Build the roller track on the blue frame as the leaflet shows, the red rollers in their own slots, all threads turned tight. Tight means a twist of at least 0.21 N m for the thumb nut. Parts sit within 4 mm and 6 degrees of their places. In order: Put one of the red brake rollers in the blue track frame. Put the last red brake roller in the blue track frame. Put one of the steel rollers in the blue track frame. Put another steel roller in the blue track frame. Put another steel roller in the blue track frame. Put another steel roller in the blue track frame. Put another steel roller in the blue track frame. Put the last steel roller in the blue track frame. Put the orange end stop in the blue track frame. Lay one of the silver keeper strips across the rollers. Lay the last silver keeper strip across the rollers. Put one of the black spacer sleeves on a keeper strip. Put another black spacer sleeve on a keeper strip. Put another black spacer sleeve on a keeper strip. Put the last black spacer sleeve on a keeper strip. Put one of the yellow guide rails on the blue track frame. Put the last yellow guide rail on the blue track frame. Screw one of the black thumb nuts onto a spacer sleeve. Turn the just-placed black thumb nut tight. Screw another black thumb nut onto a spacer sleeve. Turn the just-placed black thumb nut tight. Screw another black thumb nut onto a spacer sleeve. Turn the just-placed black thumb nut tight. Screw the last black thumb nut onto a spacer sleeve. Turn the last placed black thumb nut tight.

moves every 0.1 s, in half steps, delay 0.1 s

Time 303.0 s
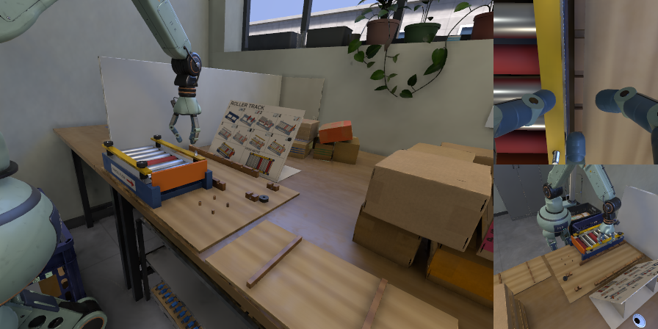C520 R454550451500600500591500542040t500472647i525514646m476514647e422431394

R586498442500430500500
R584498441500428500500
R584500441500426500500
R587500441500424500500
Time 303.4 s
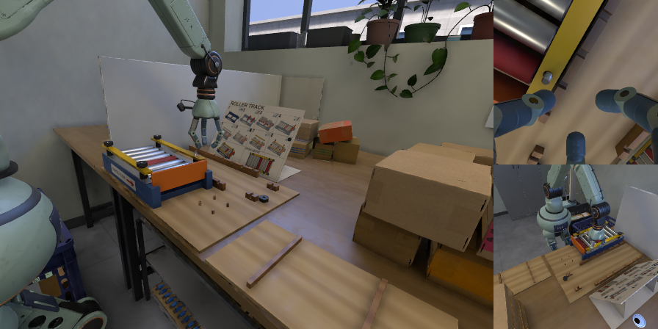C520 R473550438500600501556500583040t500472647i525514646m476514647e430431388

R586500442500426500500
R587500441498424499500
R584500441498426499500
R584500441500426500500
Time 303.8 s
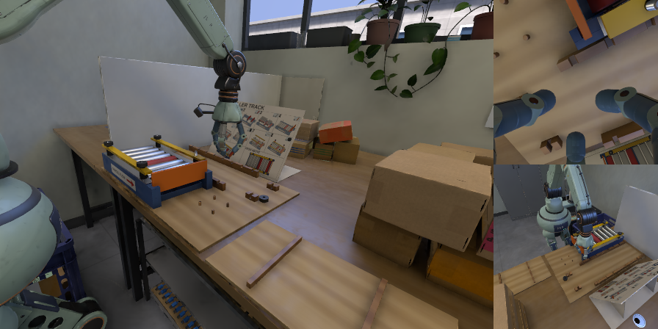C520 R492550425500600500503500600040t500472647i525514646m476514647e438434383

R585500440500428500500
R587502441500430500500
R583508443500434500500
R573528448501438498500
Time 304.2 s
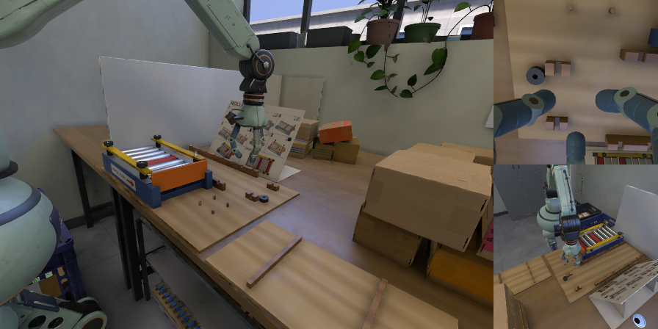C520 R510550412499600500453499588040t500472647i525514646m476514647e448439377

R560548458501440498500
R538564474500444500500
R517572488498450499500
R505560497500456497500
